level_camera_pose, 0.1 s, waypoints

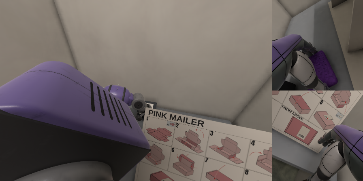R 320 377 -84, -1 100 -1, 36 2 93, 96, tips 15 -12 123, 21 104 125, 4 107 125, -13 107 122. L 120 477 338, 3 100 -6, -100 3 2, 87, tips 16 3 125, 21 -100 126, 4 -98 125, -12 -98 122. Base. Head 66 31. Camera 494, 0 52 85, 100 0 0
R580594229499600499536502593096t500500500i500500500m500500500r500500500 L530619334503600494400503502087t500500500i500500500m500500500r500500500 B500500500 E500500

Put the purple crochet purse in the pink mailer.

R580594229499600499535501594096t500500501i500501500 L530618335503600494400503502072t500484501i500507502m500508500r500503500 E499500
